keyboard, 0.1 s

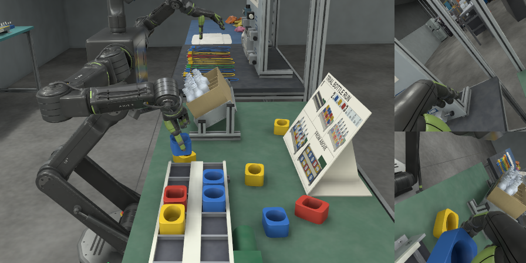R -64 511 1130, 31 95 6, -21 0 98, 74, tips 15 3 125, 24 92 125, 6 92 125, -10 43 56, -22 42 51. L 63 316 1943, 30 95 10, -90 32 -30, 96, tips 15 12 123, 21 -106 124, 4 -106 125, -13 -107 122, -28 -104 102. Base. Camera 654, -1 39 92, 100 2 0

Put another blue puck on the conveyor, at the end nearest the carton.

R> a2 f7 s15 e3 x15
